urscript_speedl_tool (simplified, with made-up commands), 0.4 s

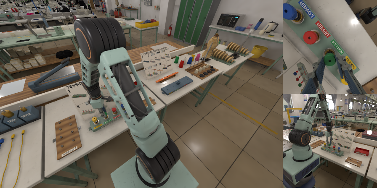R -275 625 416, 0 100 0, 17 0 -99, 31. Base. Camera 725, 0 71 70, 100 0 0

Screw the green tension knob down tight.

speedl(in_tool([-0.002, 0.000, 0.000, 0.00, 0.01, -0.45]), a=5)
rq_move(170)
set_base([0.000, 0.000, 0.000])
